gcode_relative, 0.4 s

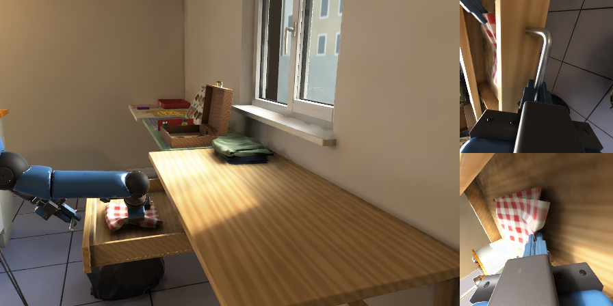R 576 -54 751, 1 67 -75, -1 -75 -67, 4. L 387 59 720, 71 0 -70, -70 1 -71, 12. Base. Camera 486 -1208 1264, 33 91 -25, 94 -34 2

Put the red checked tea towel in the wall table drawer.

T1 G91 G1 X-0.2 Y-3.4 Z-1.4 A0.2 B0.0 C0.0 S6.4
T2 G91 G1 X0.0 Y0.0 Z0.0 A0.0 B0.0 C0.0 S10.7
